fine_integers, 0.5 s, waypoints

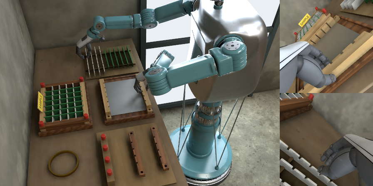R 696 -302 71, 0 0 -100, 99 13 0, 12, tips 15 33 124, 21 60 125, 4 60 125. L 384 0 53, 2 3 -100, -99 -10 -2, 19, tips 15 -29 124, 21 -63 125, 3 -63 126. Base. Camera 507 1092 1065, -7 -72 -69, -100 10 0
69599,-30205,7060,-20739,-23569,-2,1178,1479,3330,12412,2141,5989,12512,415,6027,12527,38400,-31,5308,-23076,20815,143,1881,1501,-2930,12405,2099,-6310,12495,346,-6313,12561,0,0,0

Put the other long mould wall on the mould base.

69581,-30233,7079,-20741,-23570,-1,1223,1469,3236,12438,2146,6010,12518,417,6048,12536,38402,-34,5303,-23060,20806,119,3134,1500,-2209,12428,2117,-7020,12510,366,-7205,12581,-15,21,0
